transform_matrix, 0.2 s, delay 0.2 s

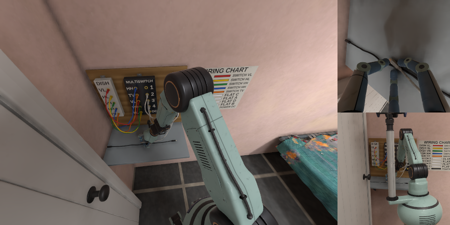R 506 148 864, 32 43 -84, -47 -70 -54, 22, tips 0 -20 147, 16 10 147, -16 10 146. Base. Head -25 43. Camera 47 175 1544, 66 -31 -69, -42 -91 0
matrix: 0.826 -0.466 0.318 0.506 -0.564 -0.703 0.433 0.148 0.022 -0.537 -0.843 0.864; gripper: 0.022; thumb: 0.000 -0.020 0.147; index: 0.016 0.010 0.147; middle: -0.016 0.010 0.146
base: 0.000 0.000 0.000
head: -0.434 0.759

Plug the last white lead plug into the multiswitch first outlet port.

matrix: 0.826 -0.465 0.319 0.506 -0.564 -0.703 0.434 0.147 0.023 -0.538 -0.843 0.864; gripper: 0.012; thumb: 0.000 -0.014 0.147; index: 0.012 0.007 0.147; middle: -0.013 0.007 0.147
